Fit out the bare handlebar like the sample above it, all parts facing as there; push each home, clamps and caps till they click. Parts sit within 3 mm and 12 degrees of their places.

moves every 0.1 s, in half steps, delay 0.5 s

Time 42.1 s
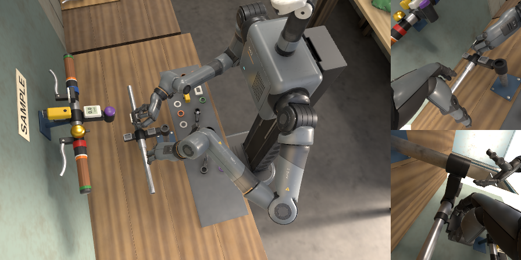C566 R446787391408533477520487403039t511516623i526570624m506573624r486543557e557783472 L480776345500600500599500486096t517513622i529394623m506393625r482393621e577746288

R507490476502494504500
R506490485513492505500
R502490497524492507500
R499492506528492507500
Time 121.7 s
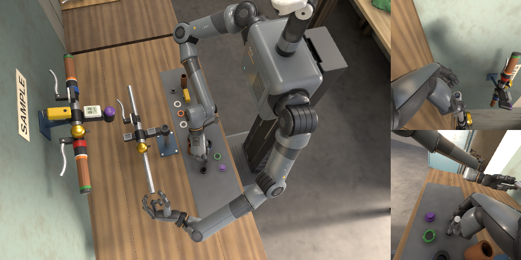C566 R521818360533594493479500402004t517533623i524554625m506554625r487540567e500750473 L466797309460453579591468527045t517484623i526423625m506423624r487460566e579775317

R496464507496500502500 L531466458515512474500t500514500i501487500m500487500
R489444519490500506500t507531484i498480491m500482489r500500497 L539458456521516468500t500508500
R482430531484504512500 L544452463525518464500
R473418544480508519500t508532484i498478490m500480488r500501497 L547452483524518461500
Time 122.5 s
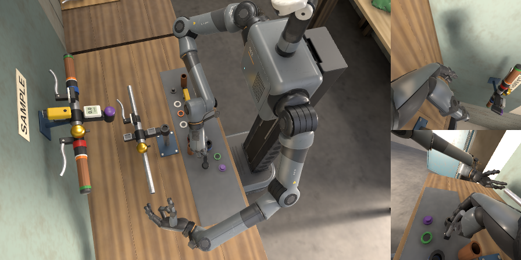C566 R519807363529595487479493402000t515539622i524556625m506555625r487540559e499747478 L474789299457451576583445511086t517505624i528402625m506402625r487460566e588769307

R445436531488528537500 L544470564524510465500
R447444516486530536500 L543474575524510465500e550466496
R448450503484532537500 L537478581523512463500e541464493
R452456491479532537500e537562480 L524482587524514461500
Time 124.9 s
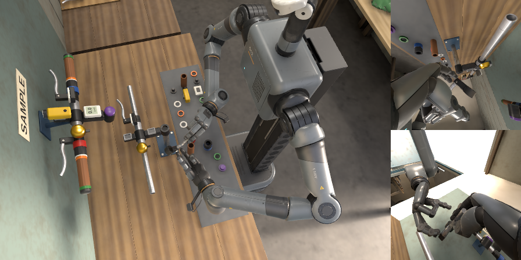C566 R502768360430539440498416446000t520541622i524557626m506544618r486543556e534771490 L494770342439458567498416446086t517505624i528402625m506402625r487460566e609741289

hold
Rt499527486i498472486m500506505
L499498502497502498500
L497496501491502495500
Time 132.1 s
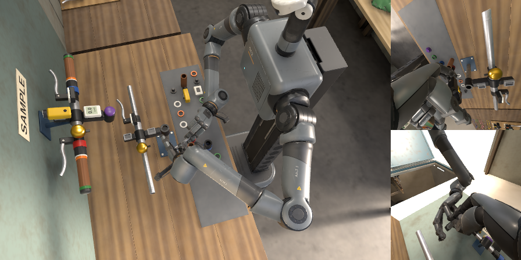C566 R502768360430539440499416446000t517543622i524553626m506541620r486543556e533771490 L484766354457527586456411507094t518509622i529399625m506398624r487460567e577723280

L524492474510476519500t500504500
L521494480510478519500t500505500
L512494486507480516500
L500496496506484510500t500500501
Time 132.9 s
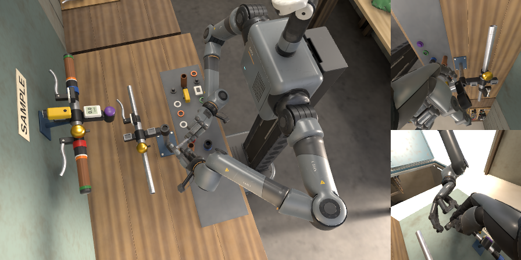C566 R502767360430539440499416447000t517543622i524553626m506542620r486543556e533771490 L490763347434510575473404489096t517512622i529399625m506398624r487460567e595708280

L496500507
L498500503500498500500
hold
hold
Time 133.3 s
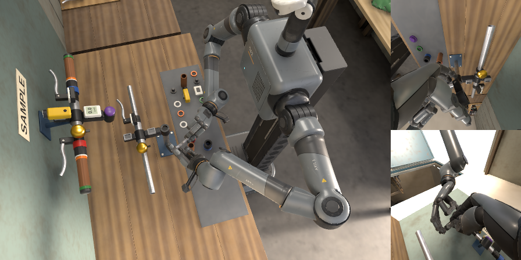C566 R502767360430539440499416447000t517543622i524553626m506542620r486543556e533771490 L488763348429504570479404484095t517510623i529399625m506398624r487460567e597705280

Lt500499500i500503500m500503500
Lt500497500i500505500m500505500
Lm500505500
Li500504500m500505500
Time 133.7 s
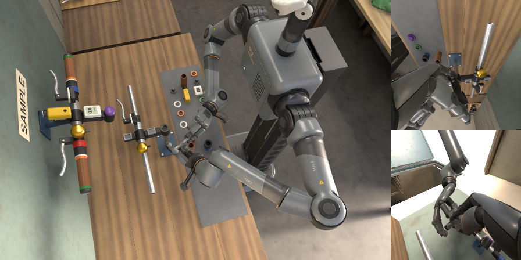C566 R502767360430539440499416447000t517543622i524553626m506542620r486543556e533771490 L487763349429504570479403484093t517508623i529399625m506398624r487460567e595708280

Li500504500m500505500
Li500505500m500505500
Lt499498499i500504500m500505500
Lt499495500i500505500m500505500
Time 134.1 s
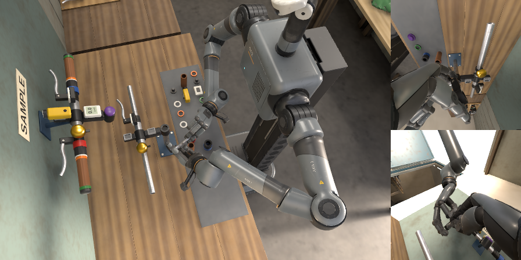C566 R502767360430539440499416447000t517543622i524553626m506542620r486543556e533771490 L487763349429504570479404484088t517507623i528403625m506402624r487460567e595708280

Lt499494500i500499500m500505500
R500500500 Lt500495500i500499500m500505500
Lt500495500m500505500
Lt500495500m500499500
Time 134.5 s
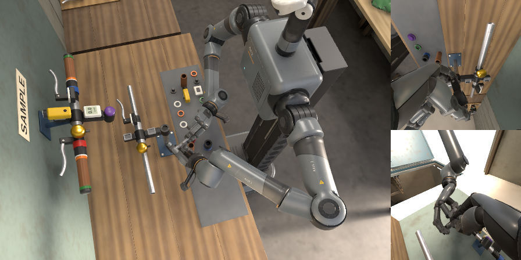C566 R502767360430539440499416447000t517543622i524553626m506542620r486543556e533771490 L487763349429504570479404484080t517504624i528408625m506408624r487460567e595708280

Lt500499500m500501500
Lt500493500i500504500m500504499r500500499
Lt500486500i499508500m500509499r500500497
Lt501480500i499511501m500512499
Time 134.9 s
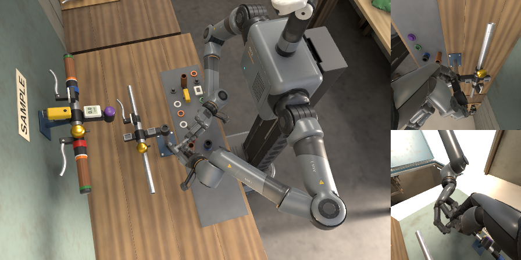C566 R502767360430539440499415447000t517543622i524553626m506542620r486543556e533771490 L487763349429504570479404484071t517498624i528408625m506412625r487460567e595708280

Lr500500497
Lt501479499i499511500m500512499r500500497
Lr500500497
Lm500512498r500500497
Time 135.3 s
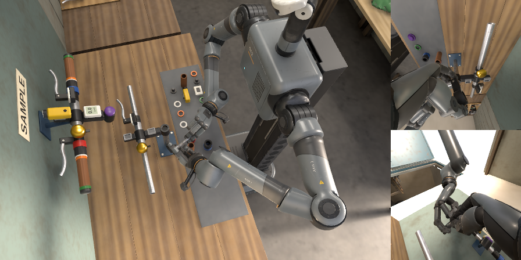C566 R502767360430539440499416447000t517543622i524553626m506542620r486543556e533771490 L487763349429504570479404484068t517495623i528409625m506412624r487460566e595708280

Lr500500497
Rt496523488i498478490m500506504
Rt498508496i499492497m500502501
Rt500499500i500501500m500501500 Lr500499498
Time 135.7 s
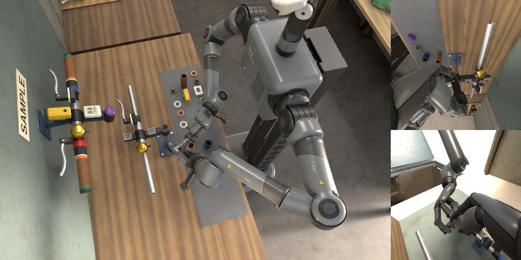C566 R502767360430539440499416447000t517543622i524553626m506542620r486543556e533771490 L487763349429504570479404484065t517494624i527410625m506414625r487460562e595708280

Rt500499500i500501500m500502500
Rt499498500i500502500m500503501
Rt498497500i500502500m500504501 Lr500499499
Rt498493500i501506499m500510502r500499502
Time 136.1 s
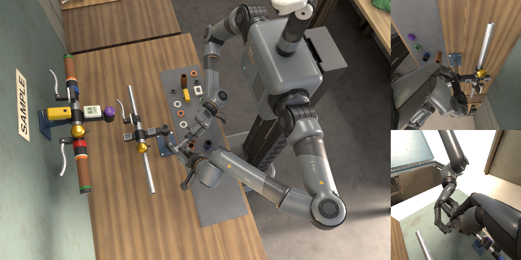C566 R502767360430539440499415447000t517543622i524553626m506542620r486543556e533771490 L487763349429504570479404484065t517494624i527410625m506414625r487460559e595708280

Rt498486501i501513498m500522504r500499505
Rt498481502i502521498m500530504r500499505
Rt499483502i502519497m500534504r500499505 Lt498479498m500509499r500499500
Rt500491501i501514497m500532504r500499505 Lt495478498m500506499
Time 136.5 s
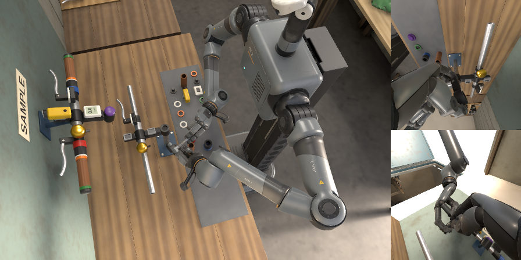C566 R502768360430539440499416446000t519542622i524556626m506543620r486543556e533771490 L487763349429504570479404484065t517494624i527410625m506415624r487459557e595708280

Rt500496500m500525502r500499504 Lt496479498i499512500m500507499
Ri500501499r500499504 Lt501486498i499512499m500510499
Ri500498501m500505501 L500500500499500502500t502489498i499511499m500511499
Ri500496501m500499502 Lt502490498i499510499m500510499
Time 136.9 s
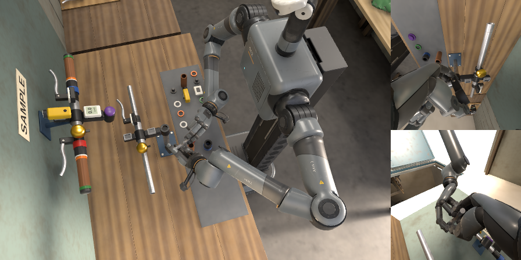C566 R502768360430539440499416446020t517528623i526570624m506559620r487542561e533771491 L487762349429504570478404484064t521496624i527411625m506419624r487458557e595708280

Ri499494502m500496502 Lt501492498i499508499m500508499
R500500500500500500500i499493501m500494501 Lt500500501i500504500m500504501
Ri499493501m500493501 Li500503500m500502501
Ri499493500m500492500 Lt499502502i500504500m500502501
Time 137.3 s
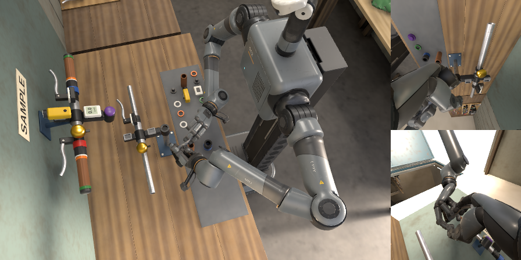C566 R501767360430539440499416446046t517522624i527581622m506587623r487541566e533771490 L487763349429504570479404484024t517469622i526427624m506430623r486457557e595708280

Ri499494500m500491500 Lt500498500i500505499m500503500
Ri499494500m500491499 Lt500496499i500506499m500504500
Rm500491499 Lt501494498i499507499m500504499
R502500501m500491499 Lt501494498i499508498m500504499
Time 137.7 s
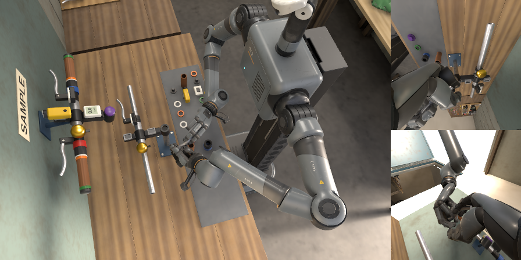C566 R501767360430539440499416446042t517521624i526577624m506582625r487540567e533772490 L487763349429504570479403484010t518462620i525433624m506439622r486457557e596708280

R502500504m500491498 Lt501494498i499509498m500504499
R506498506m500491498 Lt501494498i499510497m500503498
R508496507i500499500m500490497 Lt501496499m500502499
R509494508 Lt501496499i499511497m500503499
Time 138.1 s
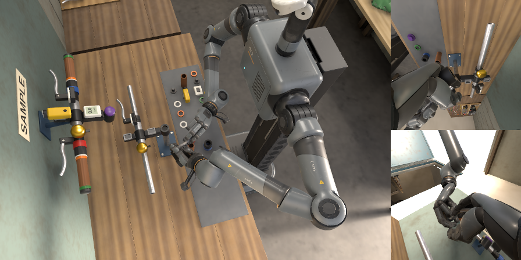C566 R501767360430539440499416447036t517521624i526572625m506577626r487540567e533772490 L487763349428504570479403484007t517462621i525434624m506442623r486457557e596708280

R511492509m500489497
R498502499i500501500m500488497 L500500500500500500500
Rm500488496 Lt501495499i499510498m500503500
Lt500495499
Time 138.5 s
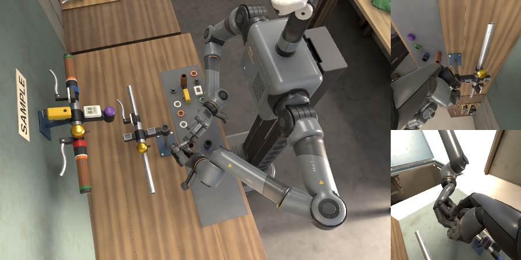C566 R502767360429539441499416446035t517522624i526570625m506576626r487540567e534772490 L487763349428504569479403484000t518456619i525436624m506446621r486457557e596708280

Ri500503500m500489496 Li499510497m500503499
Rm500489496 Lt500493498i499512497m500504499
Ri500504500
R502500504i500505500m500488496
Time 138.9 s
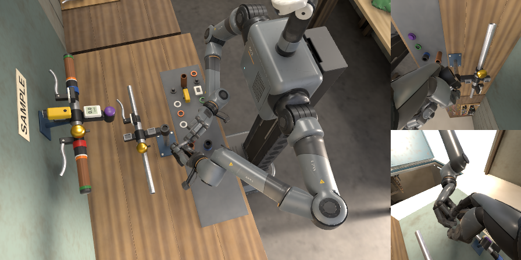C566 R502767360429539441499416446033t517522624i526569625m506574625r487540567e534772490 L487763349427504569479403484000t518456619i525437624m506448621r486457557e596707280

R502500504i501506500 L498498499
R505498503 Lt501492497i499513496m500504498
R508494507i501506501
R509492508m500488496
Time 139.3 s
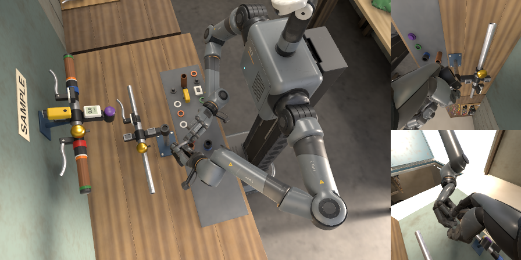C566 R502767360430539441499416446033t517522624i526569624m506573625r487540567e534772490 L487763349428504569479404484000t517456620i525438624m506449622r486457557e596707280

R511490509
R510490510
R510490510m500493498
R511490513m500494498
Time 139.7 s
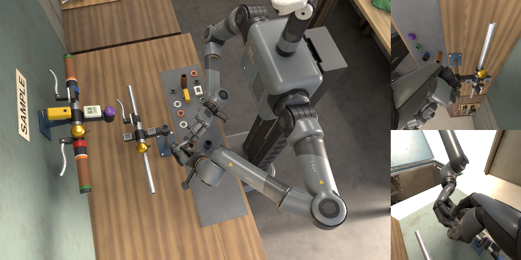C566 R502767360429539441499416446034t517522624i526571624m506572624r487540567e534772491 L487763350428504569479404484000t517456620i525438624m506450622r486457557e596707280

R513490514
R510490515m500496499
R508490514i500499500m500497499
R506490513i500498500m500498500
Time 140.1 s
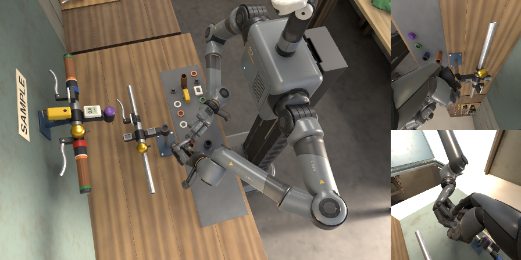C566 R503766361430540441498416446033t517522624i526574625m506569623r487540567e535771492 L488763350428504569479404484000t517457621i525439624m506450622r486457557e596707280

R508490514i500497499m500498499
R508490514i500496499m500499499
R510488515i500494499m500498499
R499500497499500502500m500498499 L500500500500500500500
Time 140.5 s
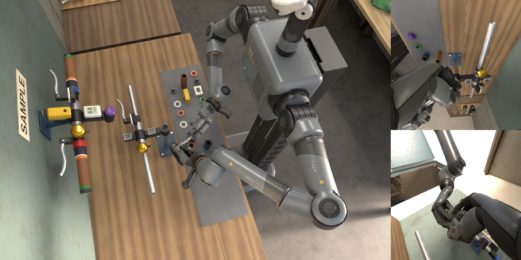C566 R505765363430540441498416446034t517522624i526576625m506568623r487540567e536771494 L487763350428504569479404484000t517457621i525439624m506450622r486457557e596707280

Ri499493499 Lt502489496i499510497
Ri499493499 L500502500
Rm500501500
hold
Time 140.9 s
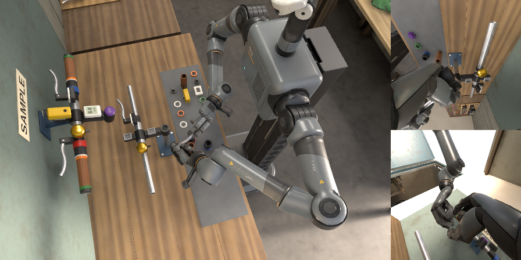C566 R506764365430540441498416445036t517522624i526577625m506571624r487540567e537770495 L488763350427504569479404484000t516457621i525440624m506450622r486457557e596707280

Ri499494499m500502500
R498496503497502501500m500503501
R500494504i499493499
R502494505m500504501
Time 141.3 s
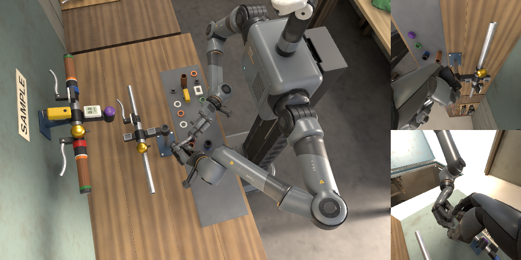C566 R506764364430540440499416445033t517522624i526574625m506569624r487540567e536770495 L487763350427504568479404484000t517457621i525440624m506450622r486457557e596707280

R505494507
R507492508i499492499
R508490509m500504500 Lt502488495m500504498
R509488512497500501500i499491498
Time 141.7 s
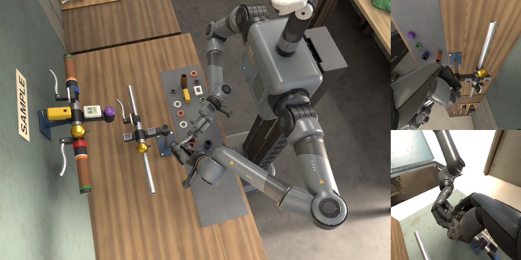C566 R506764364430539440499416446034t517522624i526574625m506570624r487540567e536770495 L488762351427504568479404483000t517457621i525440624m506450622r486457557e596707280

R511488513
R511486513i499491498
R511486513
R509490512i500499500m500498499
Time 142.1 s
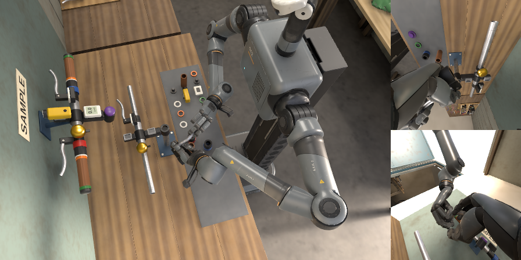C566 R506763365430540441498416445034t517522624i526574625m506571625r487540567e537770496 L488762351427504568479404483000t517457621i525441624m506450622r486457557e596707280

R508492509i500503501m500496499
R508492507i500505501m500495499
R508494507i501506501m500496499
R507496508i500505501
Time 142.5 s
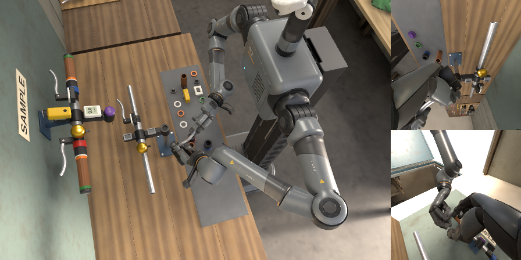C566 R508762367430540440498416446032t517522624i525565623m506576625r487540567e538769497 L488762350427504568479404483000t517457621i525441624m506451622r486457557e596706280

R508494507i500504501 Lt501496499i500503500m500501500
R508494507
R508496507m500500501 Lt500495498i500503499m500502499
R508494507 Lt500493498i500504499m500503499
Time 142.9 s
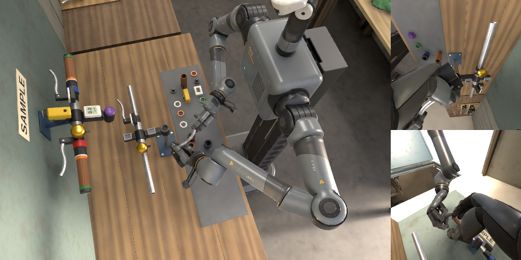C566 R509760369430539440499416446032t517522624i525567624m506573624r487540567e539769499 L487763350427504568479404484000t517455620i524444623m506450622r486457557e596707280

R508494507
R506496506 Li500504499
R504496505 Li500505498m500504498
hold
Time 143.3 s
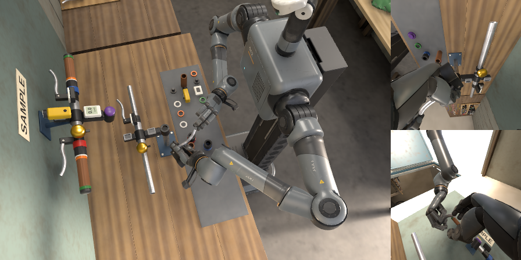C566 R511759371430539440499416446033t517522624i526571625m506572624r487540567e540768501 L488763350427504569479404484000t518456621i524444624m506450623r486457557e596707280

hold
R490494501501502498500t500499500i500501500m500501500
R475486504504506498500
R450476506506512497500i500501500 Lt500493497
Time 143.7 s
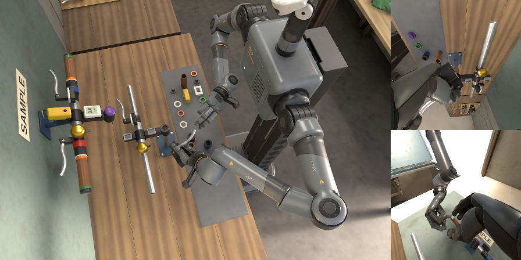C566 R513758372430539440499416446034t517522624i526572625m506572625r487540567e541767502 L488763350427504569479404484000t517455621i524443624m506450623r486457557e596707280

R431470509508516493500e485506482
R412466510510518490500e463502477
R400466510514520487500e445496471
R396472510518518485500e430486469
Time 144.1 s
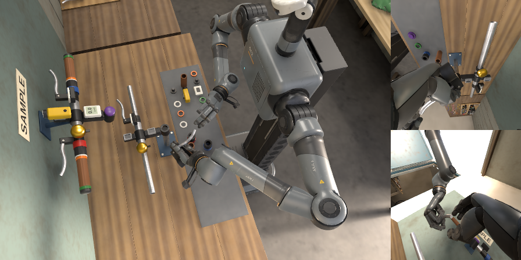C566 R511757372430540441497416446034t517521624i526572625m506572625r487540567e541767502 L488763350427504569479404484000t517455621i524444624m506450623r486457557e596707280

R398478506521516484500e421474469
R404486503522514482500e420464471 Li500504499
R410492500523510481500e423456474
R421500497523502476500e429450480
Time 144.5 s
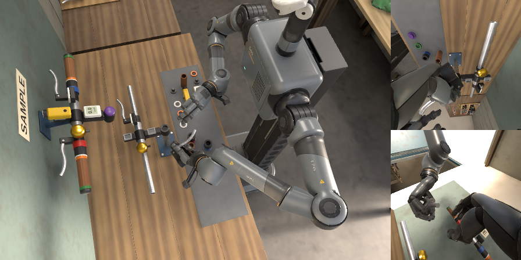C566 R494750374426548453486420441035t517521624i526573625m506573625r487540567e537768499 L488763350427504569479404484000t517455621i524444624m506450623r486457557e596707280

R437506494523496476500e436446487
R455508490523488476500
R470506488521482475500
R487506483519476474500
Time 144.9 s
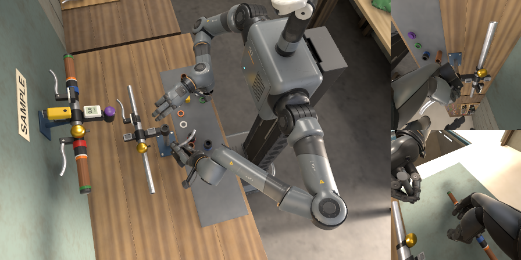C566 R472747376429563470469433432035t517521624i526573625m506573625r487540567e521763492 L487763350427504569479404484000t517455621i524444624m506450623r486457557e596707280

R500504479517470475500
R516500479515464478500
R528498479512458479500
R538496478509454480500
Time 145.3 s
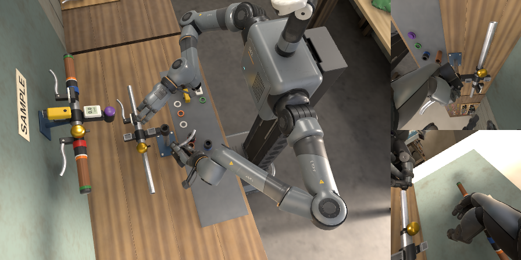C566 R460749374443580479463452420035t517521624i526573625m506573625r487540567e507751489 L487763350427504569479404484000t517455621i524444624m506450623r486457557e596707280

R548492477505452482500
R556492479504450484500
R563492478502448485500
R566492480498448487500
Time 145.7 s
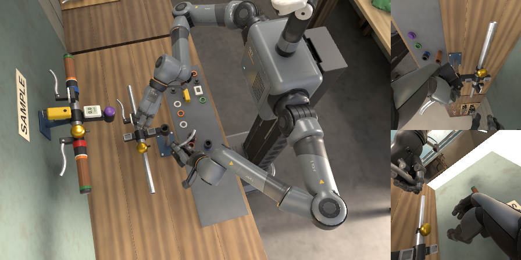C566 R462750370463590479478469408035t517521624i526573625m506573625r487540567e498738488 L487763350427504569479404484000t517455621i524444624m506450623r486457557e596707280

R569492484497448489500
R570494487495448488500
R571498488495450488500
R567500492495454488500
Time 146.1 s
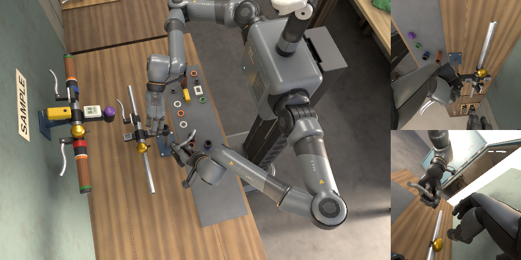C566 R473748365483595473510475404035t517521624i526573625m506573625r487540567e494728487 L488763350427504569479404484000t517455621i524444624m506450623r486457557e596707280

R557502493494460490500
R540504495495472493500
R524502498498482495500
hold
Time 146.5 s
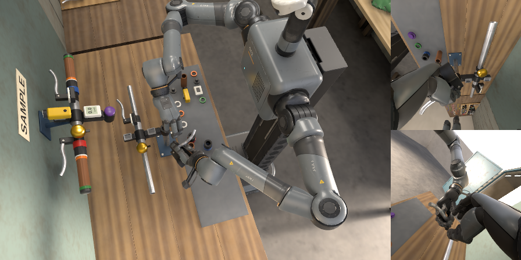C566 R488747361503595468544470415035t517521624i526573625m506573625r487540567e492728481 L488763350427504569479404484000t517455621i524444624m506450623r486457557e596707280

R504500500
R502500501500500500500
hold
hold
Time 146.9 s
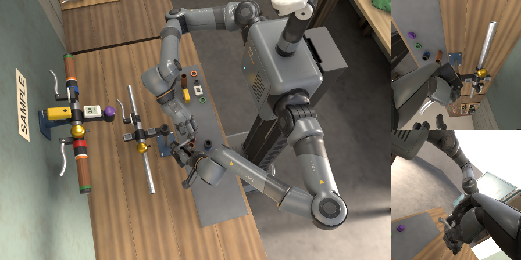C566 R500747360517593467562464430035t517521624i526573625m506573625r487540567e491733474 L488763350427504569479404484000t517455621i524444624m506450623r486457557e596707280

R501504498 Lt500492497
R501508498
R503516495
R506522494499498502500
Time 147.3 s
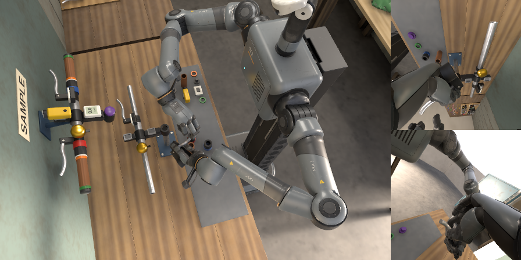C566 R501747360518593468564464432035t517521624i526573625m506573625r487540567e491733473 L488763350427504569479404484000t517455621i524444624m506450623r486457557e596707280

R507526492
R506526490499500502500
R505522491
R503518495
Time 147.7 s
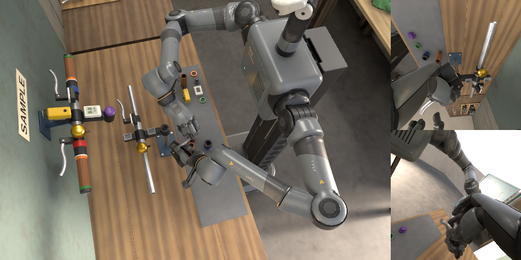C566 R501749359518593468563464432035t517521624i526573625m506573625r487540567e491734473 L488763350427504569479404484000t517455621i524443624m506450623r486457557e596707280

R504512498
R503506499 Lt499493497
hold
hold
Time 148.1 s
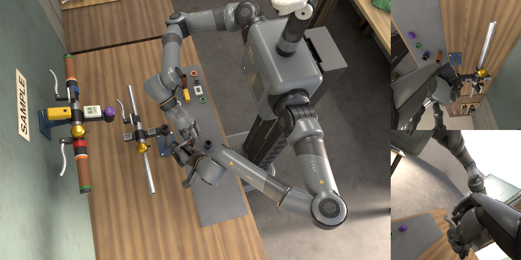C566 R502754357518593467564464432035t517521624i526573625m506573625r487540567e492736472 L488763350427504569479404484000t517455621i524443624m506450623r486457557e596707280

Rt500503500i500496500m500496500
Rt500505500i499494500m500494500 Li500504499
Rt500505500
Rt500505500i499494500m500494500
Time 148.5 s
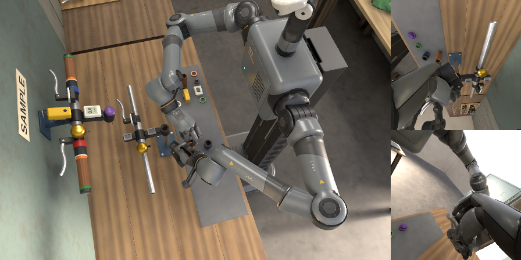C566 R503757357517593467564464432035t517521624i526573625m506573625r487540567e492737472 L488763350427504569479404484000t517455621i524443624m506450623r486457557e596707280

Rt500504500i499494500m500494500
Rt500504500i499494500m500494500
Rt500504500i499494500m500494500
Rt500504500i499494500m500494500 Lt500492497
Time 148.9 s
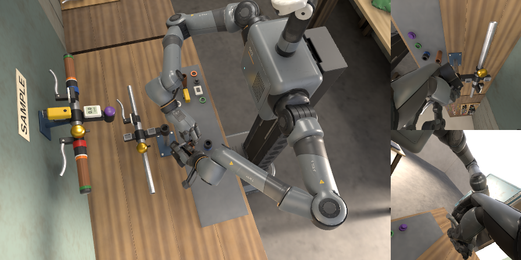C566 R503757357518593467564464432028t517524624i525568625m506568625r487540567e492737472 L488763350427504569479404484000t517455621i524443624m506450623r486457557e596707280

Rt500505500i499494500m500494500
Rt500505500i499493499m500494499
Rt500505500i499494499m500494499
Rt501511497i500494498m500494497r500500499
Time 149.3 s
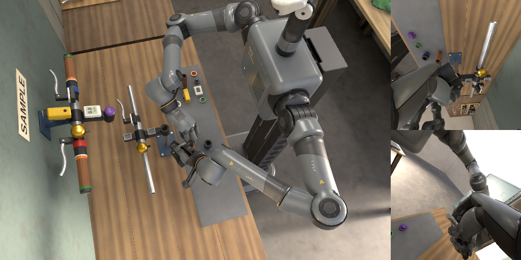C566 R503757357517593467564464432016t517529624i525562625m506562625r487540567e492737472 L488763350427504569479404484000t517455621i524443624m506450623r486457557e596707280

Rt503523491i499490495m500490494r500500497
Rt504532485i499485493m500486491
Rr500500497 Lt499497499i500502499m500501499
Ri499484493m500484491r500500497 Lt499495498i500503499m500502499
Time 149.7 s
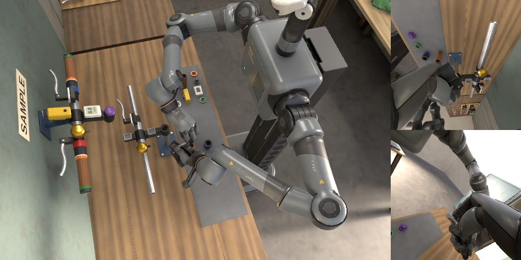C566 R503757357518593467564464432007t517532624i524555625m506556625r487540567e492737472 L488763350427504569479404484000t517455621i524443625m506450623r486457557e596707280

Rm500483491r500500497 Lt500493497i500504498m500503498
Rr500500497 Lt500491496i500505498m500505498
Lt500489495i500506498
Rr500500497 Lt500492497i500505499
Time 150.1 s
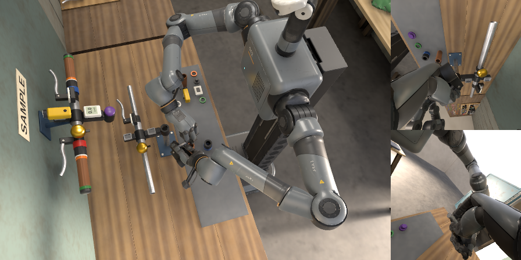C566 R503757357517593467564464432002t517536623i524553624m506555624r487540564e492737472 L488763350427504568479404484000t517455621i524443625m506450623r486457557e596707280

Lt500498499i500502500m500501499
Lt500501500i500499500m500499500
Rr500501498 Lt500502500i500499500m500498500
Lt500502500i500498500m500497500
